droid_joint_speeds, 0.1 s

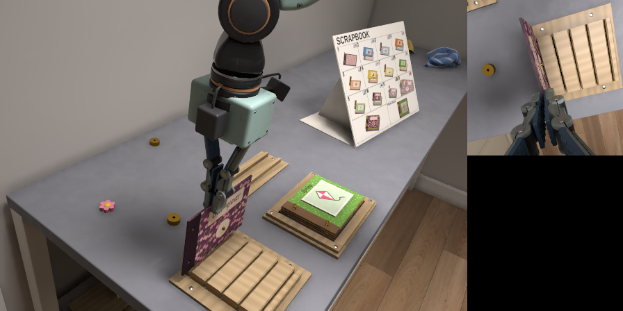R joints -7 28 23 100 -15 52 -54, 491 209 147, 5 0 -100, -100 0 -5, 2. Torso joints 326. Camera 223 599 519, 45 -72 -53, -80 -59 11

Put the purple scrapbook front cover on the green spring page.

[0.42, -0.30, 0.02, 0.18, 0.16, 0.07, -0.46, 1.00, 0.000]
